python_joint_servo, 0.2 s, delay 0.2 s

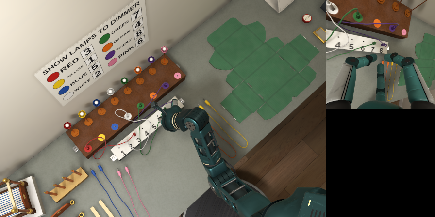R joints 37 22 112 28 -104 100, 481 -274 927, 23 -44 -87, -70 -70 17, 21, tips 0 -19 152, 16 9 152, -16 9 152. Torso joints 649. Base. Camera 352 89 2211, 13 -27 -96, -91 -41 0
arm.servo_j([0.639, 0.386, 1.963, 0.496, -1.808, 1.750])
arm.gripper.move(0.021)
arm.move_thumb(0.000, -0.019, 0.152)
arm.move_index(0.016, 0.009, 0.152)
arm.move_middle(-0.016, 0.009, 0.152)
torso.move(0.649)
base.move(0.000, 0.000, 0.000)

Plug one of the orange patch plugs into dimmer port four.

arm.servo_j([0.855, 0.191, 2.071, 0.682, -1.865, 1.156])
arm.gripper.move(0.020)
arm.move_middle(-0.017, 0.010, 0.152)
